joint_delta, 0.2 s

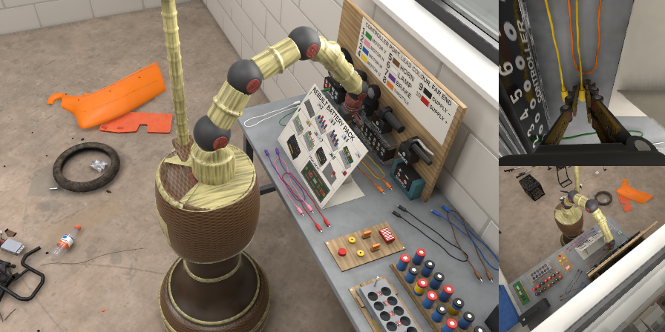R joints -8 34 30 77 14 39 -97, 658 137 22, -2 16 -99, -100 -7 1, 12. Torso joints 221. Base. Camera -317 -1193 1483, 26 64 -72, 93 -37 1

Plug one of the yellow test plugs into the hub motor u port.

R501485497507499508500494
